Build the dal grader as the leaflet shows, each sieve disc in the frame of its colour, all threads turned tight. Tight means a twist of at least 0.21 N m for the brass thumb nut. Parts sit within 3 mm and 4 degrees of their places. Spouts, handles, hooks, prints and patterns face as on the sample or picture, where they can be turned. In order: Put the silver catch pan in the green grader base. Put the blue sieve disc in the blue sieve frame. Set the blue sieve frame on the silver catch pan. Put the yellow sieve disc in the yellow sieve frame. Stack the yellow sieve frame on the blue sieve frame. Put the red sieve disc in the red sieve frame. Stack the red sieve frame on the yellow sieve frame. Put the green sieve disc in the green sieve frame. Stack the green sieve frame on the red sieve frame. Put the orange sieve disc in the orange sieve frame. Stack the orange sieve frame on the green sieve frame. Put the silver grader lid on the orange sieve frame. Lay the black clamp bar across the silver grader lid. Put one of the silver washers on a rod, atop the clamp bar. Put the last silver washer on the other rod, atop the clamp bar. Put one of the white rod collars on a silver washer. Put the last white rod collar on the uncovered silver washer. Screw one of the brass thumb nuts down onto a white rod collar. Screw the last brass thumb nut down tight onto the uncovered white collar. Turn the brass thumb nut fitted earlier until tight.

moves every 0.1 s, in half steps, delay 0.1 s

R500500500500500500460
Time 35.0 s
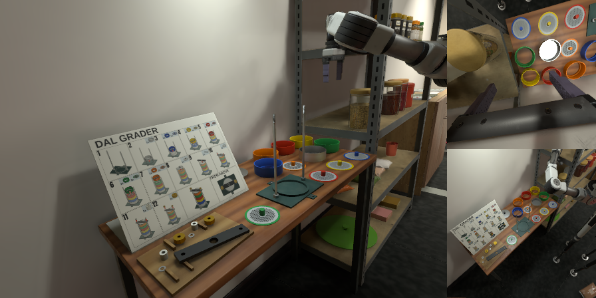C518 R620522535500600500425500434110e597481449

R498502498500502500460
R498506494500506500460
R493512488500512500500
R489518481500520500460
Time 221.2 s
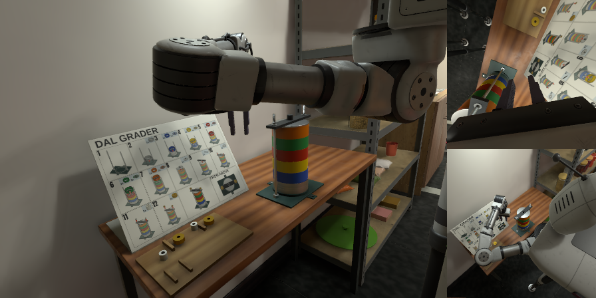C518 R506549424500600500403500524028e489505334

R439570452498522502500
R441568450498524502500e522540444
R440568448500524500500
R440568446500522500500
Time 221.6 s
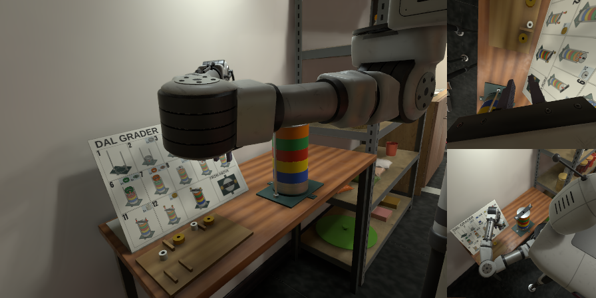C518 R492564414500600500409500540028e494515322

R440568446500522502500e529534454
R442568446500522502500e529526456
R446568447500520500500
R455564457498518500500
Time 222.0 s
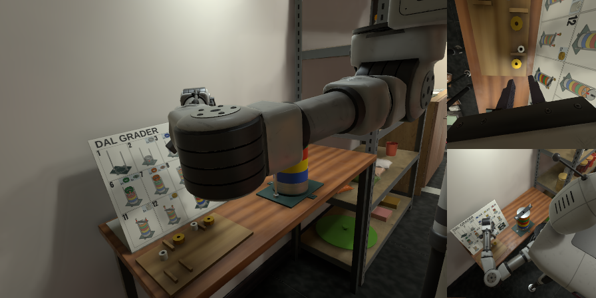C518 R480579402500600500416500555028e500523312

R466556468498514502500
R481544481500508502500
R491530491
R498514496
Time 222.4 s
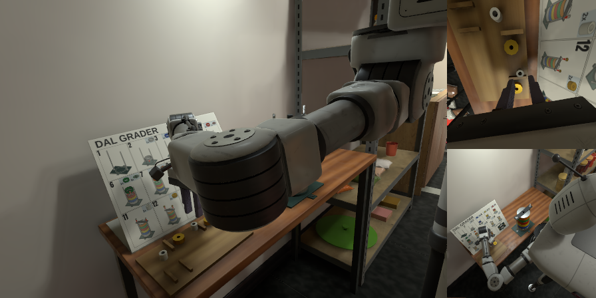C518 R473590396500600500421500562028e502527310

R500504500
R500500500500500500500
hold
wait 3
R500508498
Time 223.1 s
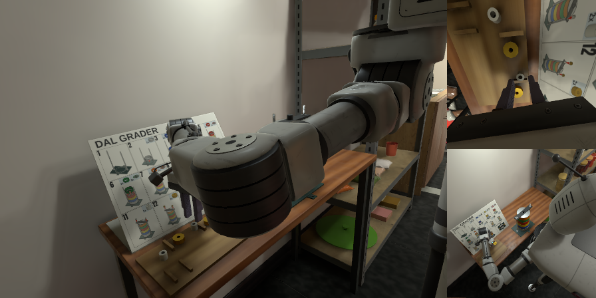C518 R473591396500600500421500562028e502527310

R500518496
R500522496
R500520496
R500514498
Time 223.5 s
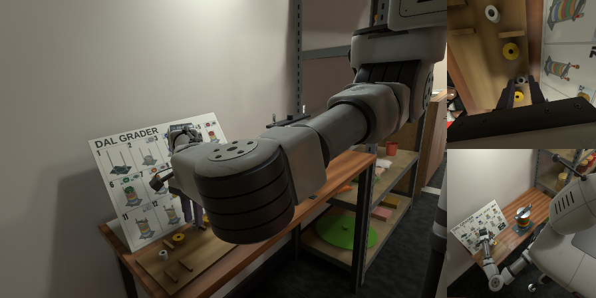C518 R473595395500600500421500562028e503530310

hold
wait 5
R500500500500500500480
hold
hold
